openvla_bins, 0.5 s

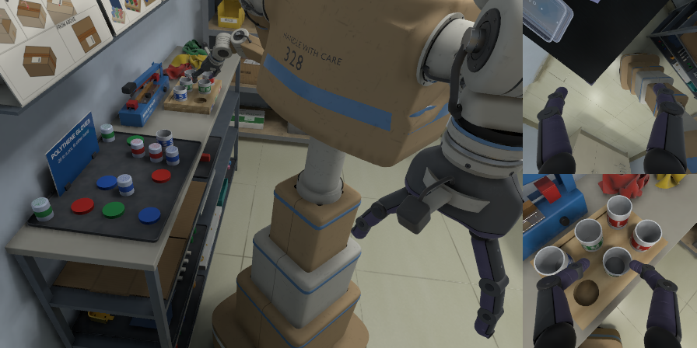R -240 -395 1482, -46 27 85, 77 -35 53, 60, tips 0 -39 146, 0 38 146. L 164 102 378, -6 78 62, -63 -51 58, 126, tips 0 75 146, 0 -74 147. Base. Camera 722, 6 -78 -62

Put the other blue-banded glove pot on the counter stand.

112 169 51 133 89 102 123 128 128 128 128 128 128 128 129 128 128 128 128 255 128 128 128 128 128 128 128 128 128
